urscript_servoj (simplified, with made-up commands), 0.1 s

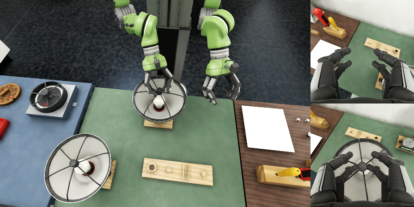R joints -31 -46 70 99 145 99 -112, 447 3 301, 59 27 -76, 39 -92 -3, 43, tips 19 -30 147, 18 30 147, -18 18 147, -18 -18 147. L joints -4 -48 76 100 130 107 -105, 485 238 343, 62 23 -74, 35 -94 0, 54, tips 18 35 146, 18 -35 147, -18 -35 146, -18 35 147. Torso joints 812. Base. Camera 833 37 890, -48 -7 -88, -11 99 -2
right: servoj([-0.5467, -0.8101, 1.2180, 1.7225, 2.5376, 1.7201, -1.9533])
right: rq_move(167)
right: set_thumb([0.019, -0.030, 0.147])
right: set_index([0.018, 0.030, 0.147])
right: set_middle([-0.018, 0.018, 0.147])
right: set_ring([-0.018, -0.018, 0.147])
left: servoj([-0.0742, -0.8416, 1.3201, 1.7481, 2.2606, 1.8730, -1.8255])
left: rq_move(146)
left: set_thumb([0.018, 0.035, 0.146])
left: set_index([0.018, -0.035, 0.147])
left: set_middle([-0.018, -0.035, 0.146])
left: set_ring([-0.018, 0.035, 0.147])
set_torso([0.812])
set_base([0.000, 0.000, 0.0000])

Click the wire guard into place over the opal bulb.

right: servoj([-0.5458, -0.8082, 1.2026, 1.7220, 2.5461, 1.7027, -1.9449])
right: set_thumb([0.018, -0.030, 0.147])
right: set_middle([-0.018, 0.003, 0.141])
right: set_ring([-0.018, -0.003, 0.142])
